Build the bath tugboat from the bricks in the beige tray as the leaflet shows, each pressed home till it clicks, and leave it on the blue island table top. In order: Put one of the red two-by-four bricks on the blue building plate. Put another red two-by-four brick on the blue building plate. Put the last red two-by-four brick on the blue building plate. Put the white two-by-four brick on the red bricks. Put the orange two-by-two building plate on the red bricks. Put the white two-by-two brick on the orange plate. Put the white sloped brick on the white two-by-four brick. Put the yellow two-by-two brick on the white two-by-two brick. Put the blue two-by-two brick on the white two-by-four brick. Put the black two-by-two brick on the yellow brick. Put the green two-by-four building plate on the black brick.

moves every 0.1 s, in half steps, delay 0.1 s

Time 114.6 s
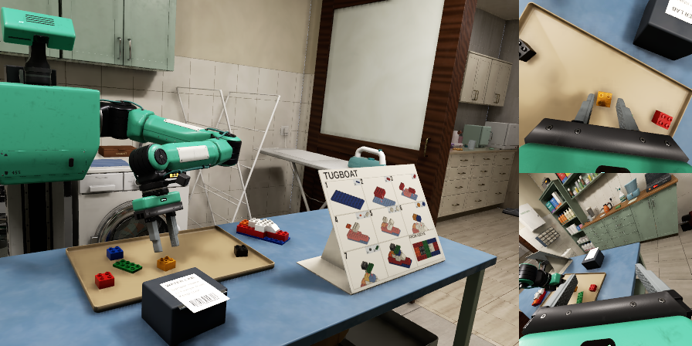C511 R364550424589527463455533417110e226561439 L450594471529593478440500420041e473543567

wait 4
L500510504
L500520504
L500530502
L498534500
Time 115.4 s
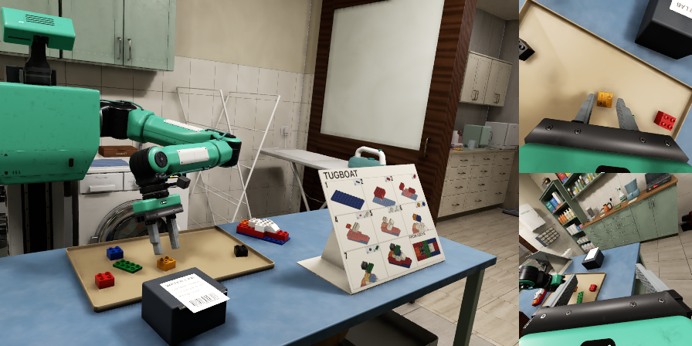C511 R364550424589527463455533417110e226561439 L450596471529593479440500420041e472544567

L498530502
L500520502
L500508502
L500502502
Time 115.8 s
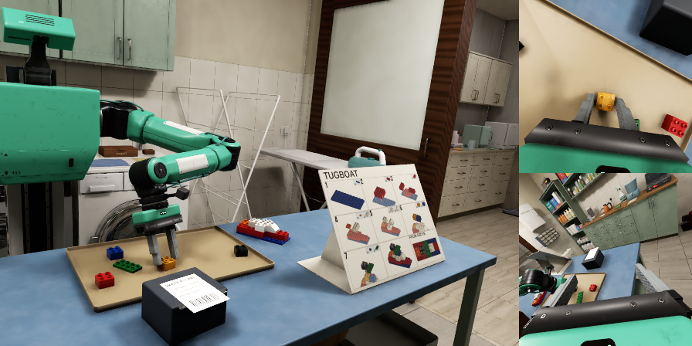C511 R364550424589527463455533417110e226561439 L450602471529593479440500420041e472547567

hold
L500498502500500500460
L500498502500502500460
L500498502500502500466
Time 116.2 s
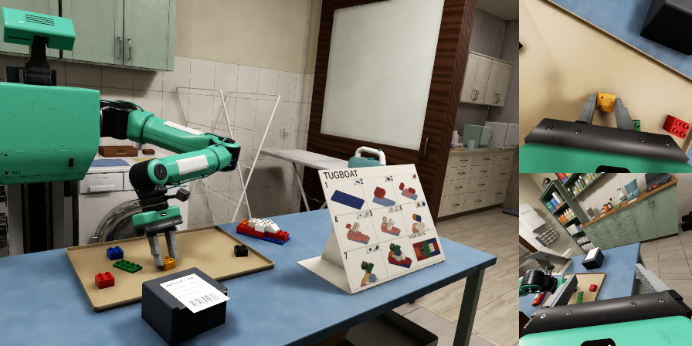C511 R364550424589527463455533417110e226561439 L450603471529593479440500420031e472547567

hold
L498492502
L498480502
L502462506500498500500
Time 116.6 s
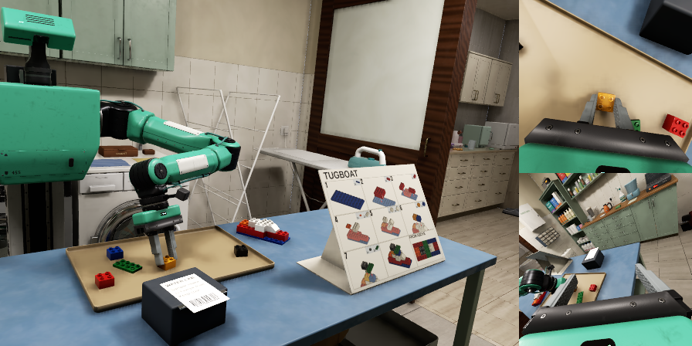C511 R364550424589527463455533417110e226561439 L450602471528593478440500420030e472547567

L509442515
L524444537500498500500
L544464561500496500500
L557482581500494500500
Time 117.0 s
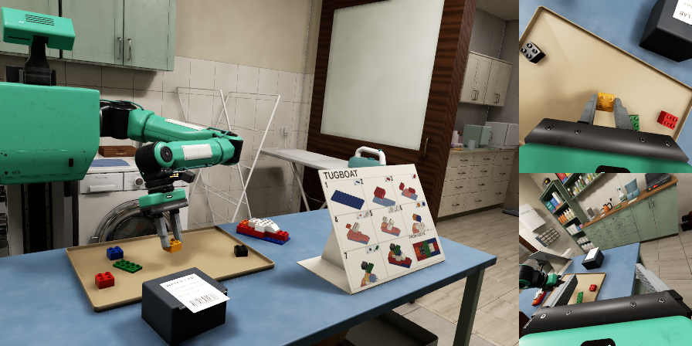C511 R363550424589527463455533417110e226561439 L453592476529593479441500419030e474543571

L561490584500494500500e514484591
L561492584500494500500
L559492584500494500500
L559492584502494500500
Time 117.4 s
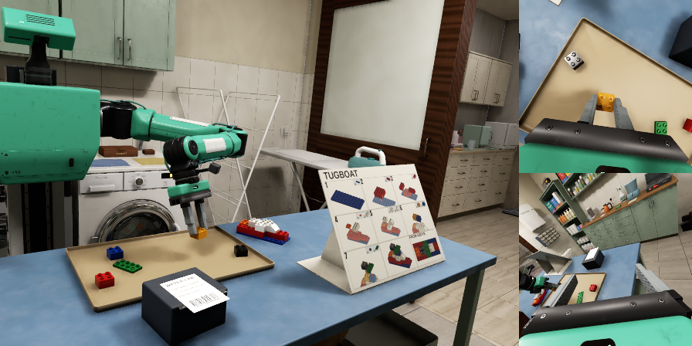C511 R364550424589527463455533417110e226560439 L467589494530593480445500417030e477540591

L559492582502496500500
L559492582500496500500
L559492584500494500500
L559492584500494500500
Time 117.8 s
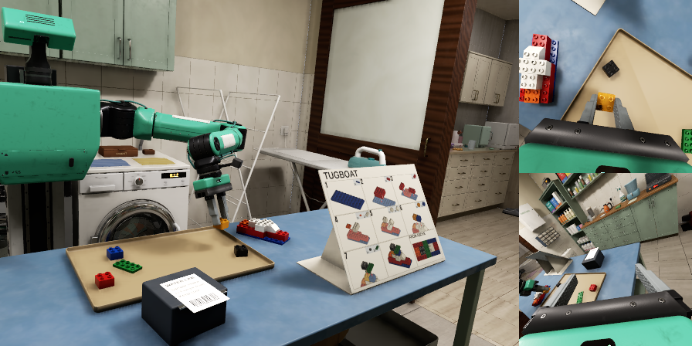C511 R364550424589527463455533417110e226561439 L480588512530593481448500415030e476537612

L559492582500494500500
L559490582500494500500
L559490582500494500500
L555494579500494498500
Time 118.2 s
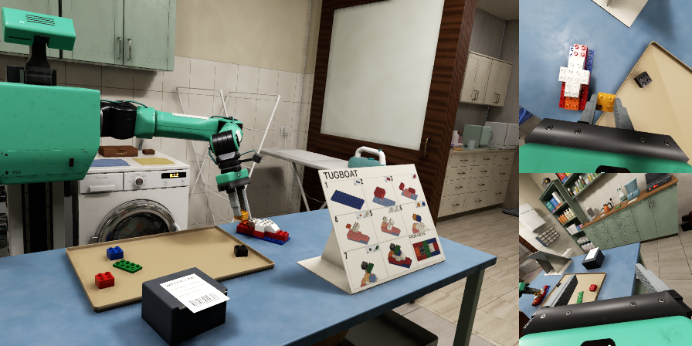C511 R364550424589527463455533417110e226561439 L493586529531594483451500413030e471535630

L549502573
L535510552500496500500
L518518525
L502518506
